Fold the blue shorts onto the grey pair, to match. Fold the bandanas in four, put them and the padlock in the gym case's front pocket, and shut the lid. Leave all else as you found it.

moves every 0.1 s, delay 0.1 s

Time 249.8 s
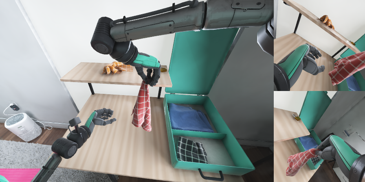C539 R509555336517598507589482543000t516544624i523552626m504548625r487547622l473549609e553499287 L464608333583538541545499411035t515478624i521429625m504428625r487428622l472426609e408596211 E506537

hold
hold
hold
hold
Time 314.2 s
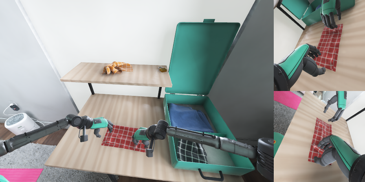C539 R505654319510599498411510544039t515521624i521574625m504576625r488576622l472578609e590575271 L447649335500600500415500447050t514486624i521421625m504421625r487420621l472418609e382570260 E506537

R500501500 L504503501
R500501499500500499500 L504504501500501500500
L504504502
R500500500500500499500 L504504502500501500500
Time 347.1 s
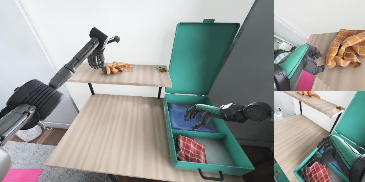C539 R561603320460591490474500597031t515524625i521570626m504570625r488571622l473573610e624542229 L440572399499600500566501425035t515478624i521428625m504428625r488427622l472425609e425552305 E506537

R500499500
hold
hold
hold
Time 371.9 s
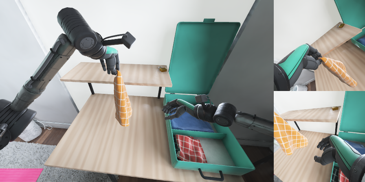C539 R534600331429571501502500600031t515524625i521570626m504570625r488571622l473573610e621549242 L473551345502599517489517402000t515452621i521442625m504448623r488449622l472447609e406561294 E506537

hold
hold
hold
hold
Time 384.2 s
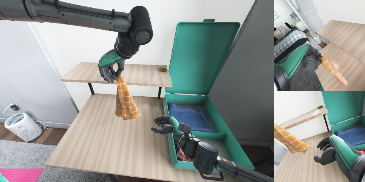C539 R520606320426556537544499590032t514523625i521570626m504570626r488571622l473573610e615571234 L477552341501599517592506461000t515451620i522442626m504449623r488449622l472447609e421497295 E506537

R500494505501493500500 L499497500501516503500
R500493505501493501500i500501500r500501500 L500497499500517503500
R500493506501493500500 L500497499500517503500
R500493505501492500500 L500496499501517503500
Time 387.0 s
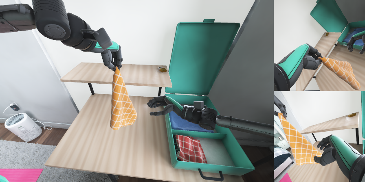C539 R515591332409542500489478597035t515522625i521572626m504572626r488572622l473574610e617547255 L476543339502597523444520420000t515450620i522442625m504449623r488449622l472447609e384509273 E506537

R495500502504500505500 L500497499501517504500
R496500502504499505500 L500496500501516504500
L500497500500510502500
R499500501501500501500 L500499500
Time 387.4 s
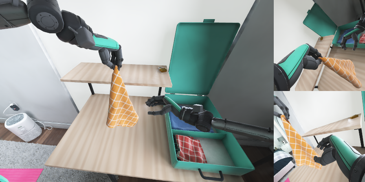C539 R513591334407536501490471595035t515522625i521572626m504572626r488572622l473574610e615551256 L475542339502597524426518435000t515450620i522442625m504449623r488449622l473448609e383512272 E506537

hold
hold
hold
hold
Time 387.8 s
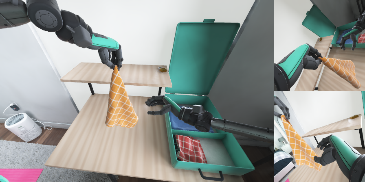C539 R513591334407536501490471595035t515522625i521572626m504572626r488572622l473574610e615552256 L475542339503597524426518436000t515450620i522442625m504449623r488449622l473448609e383512272 E506537

hold
R498499500502499502500 L500499500501507503500
R496499500504499504500 L499497499501514505500
R495500501505499505500 L499496499501517505500e501498500
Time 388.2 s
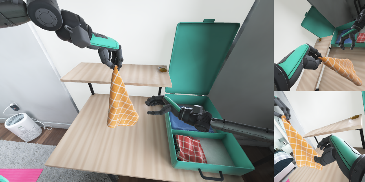C539 R513591334406534501490469595035t515522625i521572626m504572626r488572622l473574610e615552256 L475542339501597525421516441000t515450620i522442625m504449623r488449622l473448609e383512272 E506537

R495500503505499505500e495506507 L499497499501517504500
R495500503505499505500 L500497499501517504500
R495500503505499505500 L500497500500517504500
R495500502504499505500 L500496500500517504500
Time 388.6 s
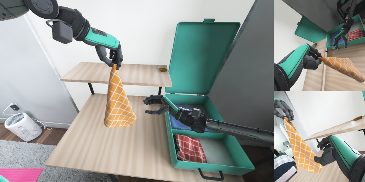C539 R510590335404528502491462592035t515522625i521572626m504572626r488572622l473574610e613555259 L475540339501597526408511462000t515450620i522442625m504449623r488449622l473448609e383512273 E506537

R495500502504499505500 L499497499501517504500
R495500502505499505500 L499497499501517504500
R495500502505500505500 L499497499501516504500
R495500502504501504500 L500496500501516504500
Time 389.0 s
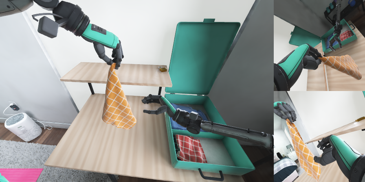C539 R508590336402521502493455589035t515522625i521572626m504572626r488572622l473574610e610558261 L475539339502596526401506486000t514450620i522442625m504449623r488449622l473448609e385513276 E506537

R495501501504502504500 L500497500501517505500
R495502501505503503500 L500497500500517505500e509495509
R495503500504504503500 L499497499500517505500
R495502499504505502500 L499496499501517505500
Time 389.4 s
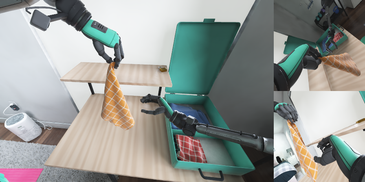C539 R506591336401516507498449586035t515522625i521572626m504572626r488572622l473574610e608562262 L475537338502596527400500510000t514450620i522442625m504449623r488449622l473448609e388512279 E506537

R495502499504506502500 L500497499501516505500
R495502499504506502500 L500497499501516505500
R495503499504505503500 L500497499500517505500
R495503499504505503500 L499496500501517506500
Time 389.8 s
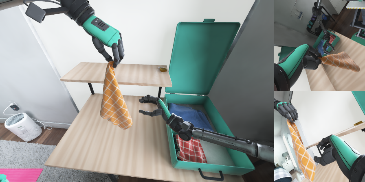C539 R504592336402512515506444583035t515522625i521572626m504572626r488572622l473574610e606568260 L475536338502596528406492533000t514450620i522442625m504449623r488449622l473448609e392511283 E506537

R495503499504505502500 L499496500501516506500e512493508
R495503499504505502500 L500497500501516505500e512493508
R495503499504505502500 L500496499500516505500
R495503499504506502500 L500497499500517505500
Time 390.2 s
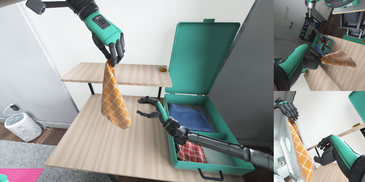C539 R502593336403508523513440579035t515522625i521572626m504572626r488572622l473574610e603573259 L474535338502596529418485555000t514450620i522442625m504449623r488449622l473448609e397509287 E506537

R495504499504506502500 L499497499501517505500
R495503500504506503500 L499497499501517505500
R495503499504505503500 L499497500501516505500
R494502499504505502500 L500496500501516506500t504484492e514494506
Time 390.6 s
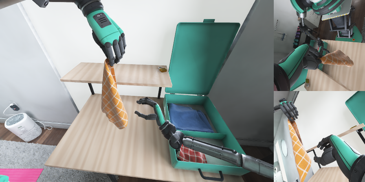C539 R500595337405503531522436574035t515522625i521572626m504572626r488572622l473574610e600578258 L474534338502596529435479573000t514450620i522442625m504449623r488449622l473448609e402508291 E506537

R495502499504505502500 L500496499501516506500e514492505
R495503499504505502500 L500496499501517505500e514494506
R495503499504505502500 L500497499500517505500i498517493e513497506
R495503499504505502500 L500497499500516505500
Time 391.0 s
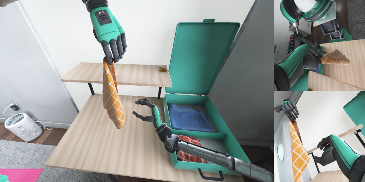C539 R498596337407499538529432568035t515522625i521572626m504572626r488572622l473574610e596583258 L474532338503595530456474586000t514449620i522442625m504449623r488449622l473448609e407506293 E506537

R495502499504505502500 L499497500501515505500
R496502500503504502500 L499497500501512504500
R497502500502503502500 L500498499501509503500
R498501499502502501500 L500499499500506502500
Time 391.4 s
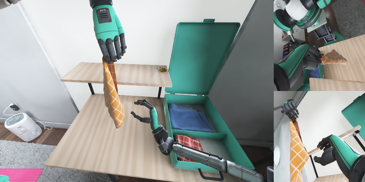C539 R496596337410494543535430562035t515522625i521572626m504572626r488572622l473574610e592586257 L474531337503595531475471592000t514449620i521442626m504448623r488449622l473448609e412505295 E506537

R499500499
L500499500500501501500
R499500500
hold
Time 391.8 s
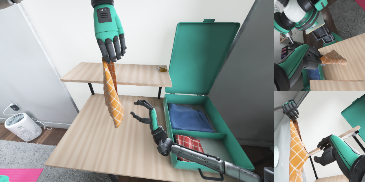C539 R496597337411493544536429561035t515522625i521572626m504572626r488572622l473574610e591587257 L474531337502595531479470593000t514449620i521442626m504448623r488449622l473448609e413505296 E506537

hold
hold
L500500500
hold
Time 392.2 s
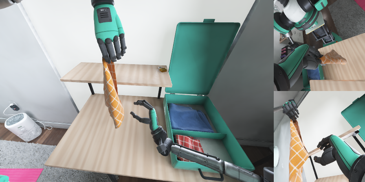C539 R496597337411493544536429561035t515522625i521572626m504572626r488572622l473574610e591587257 L474531337502595531479470593000t514449620i521442626m504448623r488449622l473448609e414504296 E506537

hold
R500498500
R500496500500499500500
R499490501500497500500
R497485501500495499500
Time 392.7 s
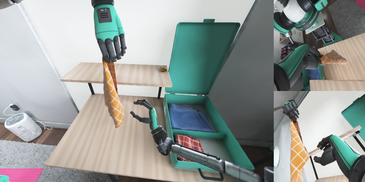C539 R496596337410493543535429561035t515522625i521572626m504572626r488572622l473574610e591587257 L474531337502595531479470593000t514449620i521442626m504448623r488449622l473448609e414504296 E506537

R496477502499493499500e509486509
R495472502499492499500
R495468502499490499500
R494466503500490498500
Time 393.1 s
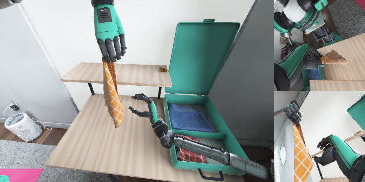C539 R494586337406495534528430565035t515522625i521572626m504572626r487572622l473574610e594582260 L474531337502595531479470593000t514449620i521442626m504448623r488449622l473448609e413504296 E506537

R493465504500490499500
R492466504500490499500
R491467504500491499500
R490467504500492499500e501481515
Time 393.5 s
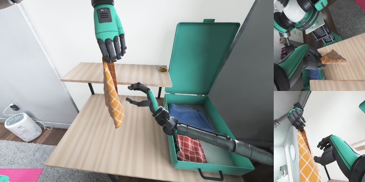C539 R490572338402496520517429569035t515522625i521572626m504572626r488572622l473574610e597575265 L474531337502595531479470593000t514449620i521442626m504448623r488449622l473448609e413504296 E506537

R489468504500492500500
R489470505500493500500
R491476504500494500500
R493481503500496500500
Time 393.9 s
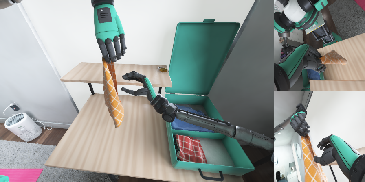C539 R486559340400497509509429570035t515522625i521572626m504572626r488572622l473574610e597568271 L474531337502595531479470593000t514449620i521442626m504448623r488449622l473448609e414504296 E506537

R496489502500498500500
R498494501500499500500
hold
hold
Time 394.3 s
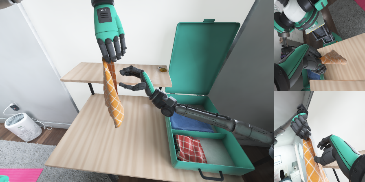C539 R484555340400497506507429571035t515522625i521572626m504572626r488572622l473574610e596565274 L474531337502595531479470593000t514449620i521442626m504448623r488449622l473448609e414504296 E506537

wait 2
R498499500
R496499501
R493499501
R490499502
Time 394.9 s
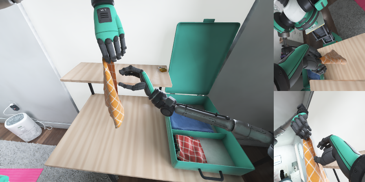C539 R483555341400497506507429570035t515522625i521572626m504572626r488572622l473574610e595565274 L474531337502595531479470593000t514449620i521442626m504448623r488449622l473448609e413504296 E506537

R487499503
R486500503
R487502504
R490505504
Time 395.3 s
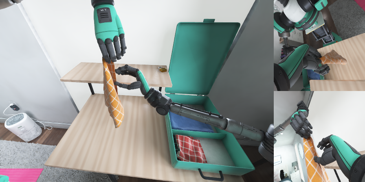C539 R479555342400497506507429570035t515522625i521572626m504572626r488572622l473574610e591567276 L474531337502595531479470593000t514449620i521442626m504448623r488449622l473448609e414504296 E506537

R493508503500501500500
R496511502500502500500
R498513502500502500500
R500514502500502500500
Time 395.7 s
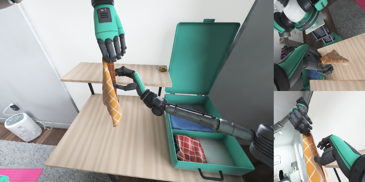C539 R475558343400496507508429570035t515522625i521572626m504572626r487572622l473574610e588569277 L474531337502595531479470593000t514449620i521442626m504448623r488449622l473448609e414504296 E506537

R500515502500502500500e497504500
R501515502500502500500e497504499
R501514502500503500500e497506498
R502514501500503500500
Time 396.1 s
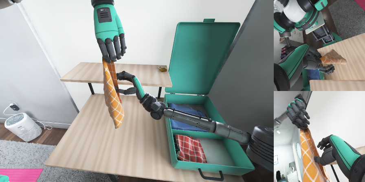C539 R475564345401497510510429570035t515522625i521572626m504572626r488572622l473574610e586571277 L474531337502595531479470593000t514449620i521442626m504448623r488449622l473448609e414504296 E506537

R502516501500503500500
R502515502500503500500
R502515502500504500500
R503515502500504500500
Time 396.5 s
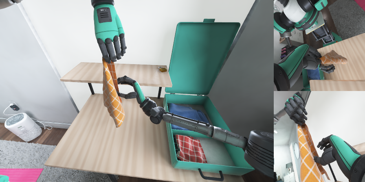C539 R476570345401496514513429570035t515522625i521572626m504572626r488572622l473574610e585574276 L474531337502595531479470593000t514449620i521442626m504448623r488449622l473448609e413504296 E506537

R504515502500504500500
R504513502500505500500
R504514502500505500500
R505513502500505500500
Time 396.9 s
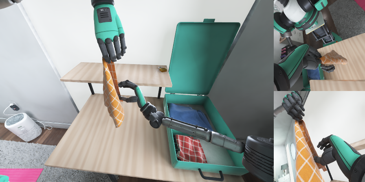C539 R478576347402496521517429569035t515522625i521572626m504572626r487572622l473574610e584578273 L474531337502595531479470593000t514449620i521442626m504448623r488449622l473448609e414504296 E506537

R505512502500504500500
R504510502500503500500
R503508502500503500500
R502505501
